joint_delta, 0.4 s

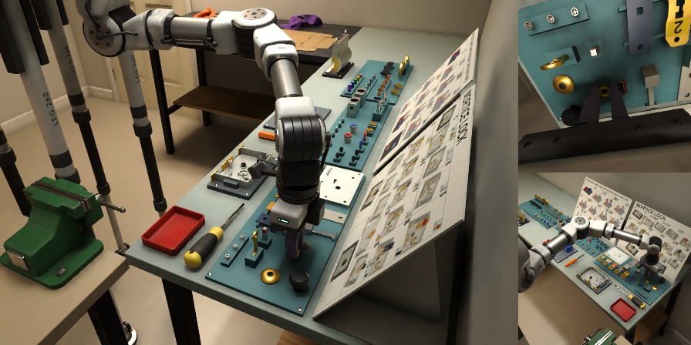R joints -13 93 102 74 84 80 121, 804 -243 24, 0 0 -100, 2 100 0, 16. Torso joints 625. Camera 967 -725 529, -36 75 -56, 91 42 -2

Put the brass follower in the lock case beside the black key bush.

R485512493526494506490484
